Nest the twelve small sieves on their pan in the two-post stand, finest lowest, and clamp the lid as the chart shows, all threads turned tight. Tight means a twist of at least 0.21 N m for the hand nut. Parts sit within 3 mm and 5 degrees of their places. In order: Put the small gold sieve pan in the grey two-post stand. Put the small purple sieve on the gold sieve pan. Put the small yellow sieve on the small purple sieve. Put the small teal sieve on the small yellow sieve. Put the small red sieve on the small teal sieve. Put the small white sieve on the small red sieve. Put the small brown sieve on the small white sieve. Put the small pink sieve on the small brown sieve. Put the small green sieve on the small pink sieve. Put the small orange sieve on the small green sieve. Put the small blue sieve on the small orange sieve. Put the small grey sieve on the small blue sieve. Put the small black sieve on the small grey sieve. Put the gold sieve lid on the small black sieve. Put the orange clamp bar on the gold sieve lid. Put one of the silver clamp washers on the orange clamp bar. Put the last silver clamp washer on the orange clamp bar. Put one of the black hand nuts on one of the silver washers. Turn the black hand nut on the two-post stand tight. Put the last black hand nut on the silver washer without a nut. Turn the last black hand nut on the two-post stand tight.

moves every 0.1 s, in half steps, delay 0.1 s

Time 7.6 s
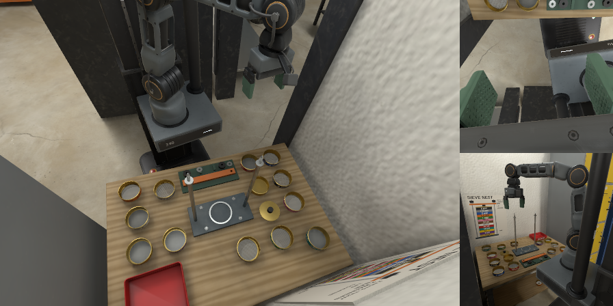C555 R528597370500600500411500455094e456555413

hold
R502496512503502501500
R508488533505502502500
R515480556508504504500
R519474574510506505500
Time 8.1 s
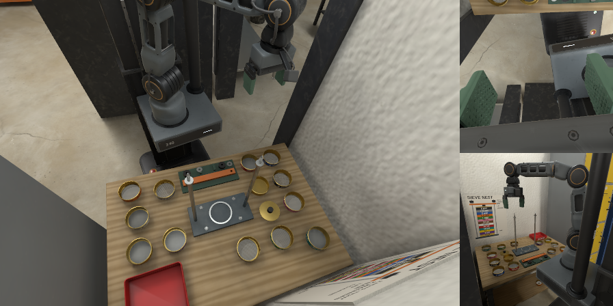C555 R530595375499600502410500456094e456555414

R520470582513508506500
R519468587513508506500
R519468587513508506500
R521470584513508506500
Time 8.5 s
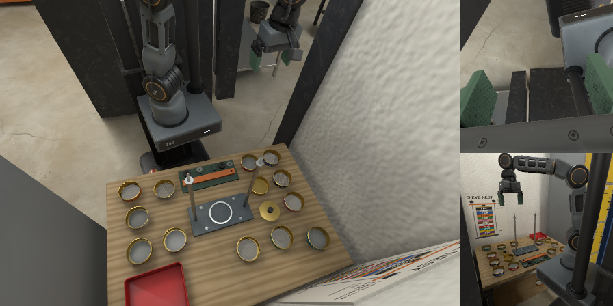C555 R534589392496599510408500461094e458556415

R518474572512506504500
R515480556510504503500
R507488536507504502500
R504494516
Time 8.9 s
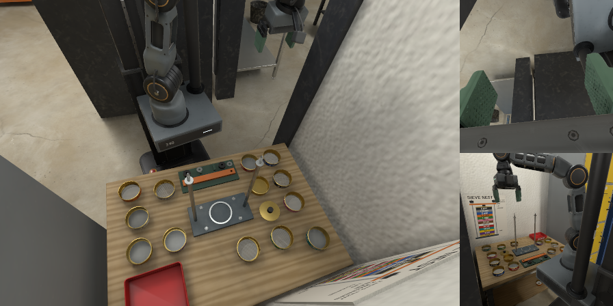C555 R537584406493598517407500465094e461556415

hold
hold
hold
R500496500
R500482500e500482500
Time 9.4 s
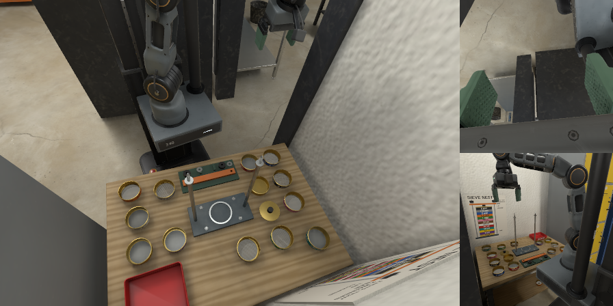C555 R538584407493598519406500465094e461556415

R500466500e500464500
R499460498e500456500
R499470498e500466500
R500486500
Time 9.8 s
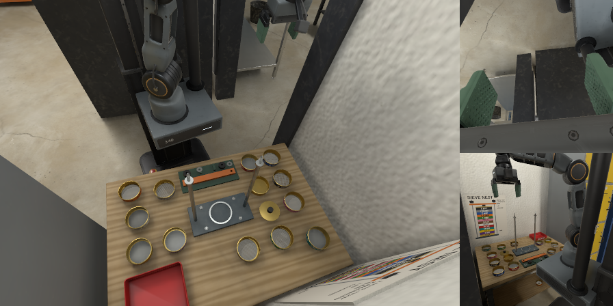C555 R538578407493598519406500465094e461550415

hold
hold
hold
hold
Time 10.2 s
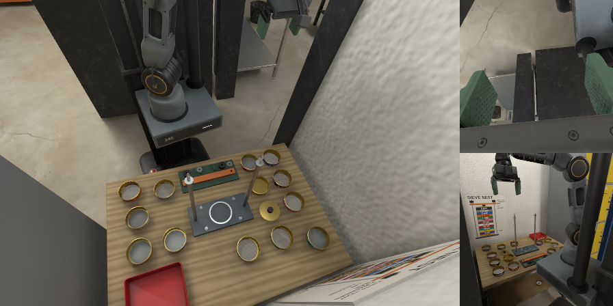C555 R538576407493598519406500465094e461548416

R475498484500498500500
R447498466
R420498451500496500500
R408498442500494500500
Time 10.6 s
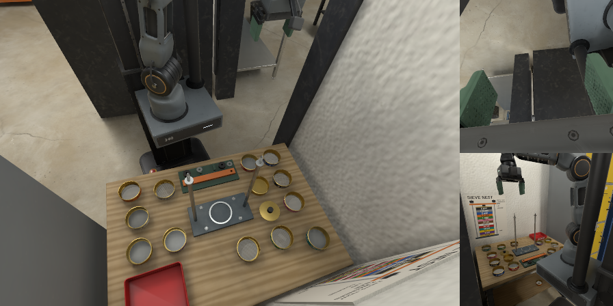C555 R530576403493598519407501464094e457548416

R402498438500494500500
R400498437500496500500
R400500437499496503500
R402500436499494503500
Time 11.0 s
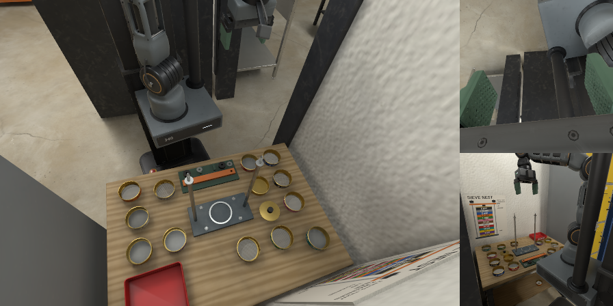C555 R510576390493598519408501461094e444547420

R400498437498494501500
R400498439498494501500
R400498439498494501500
R405500439499494503500
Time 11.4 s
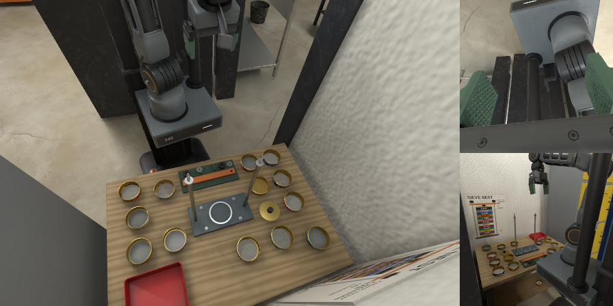C555 R489576378492598518410501457094e438548428

R419498449
R439498461499496503500
R466498478
R488500490
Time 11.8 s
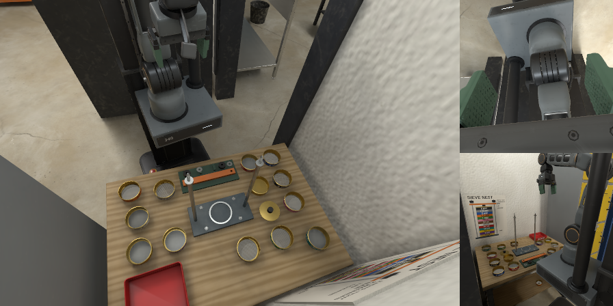C555 R474575368491598518411500454094e440548432

hold
hold
hold
hold
B500500503
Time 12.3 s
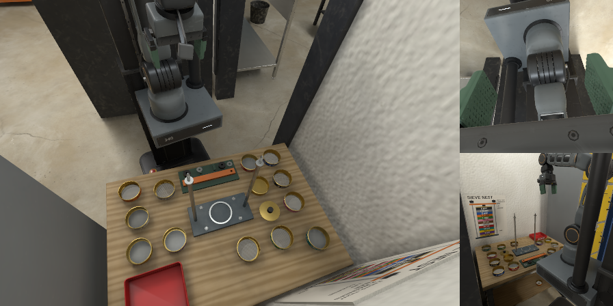C555 R473575368491598517411500454094e440548431

B500500511
B500500524
B500500538
R501500502 B500500550
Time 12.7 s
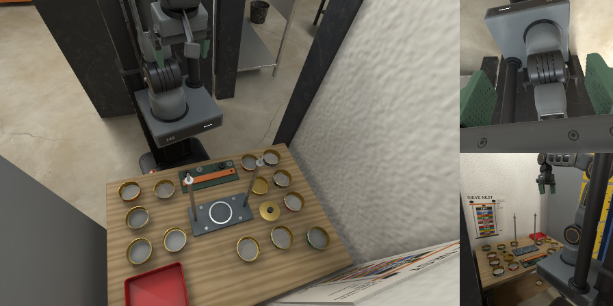C555 R476575369490598517413500450094e441548431

B500500560
B500500567
B500500573
B500500578
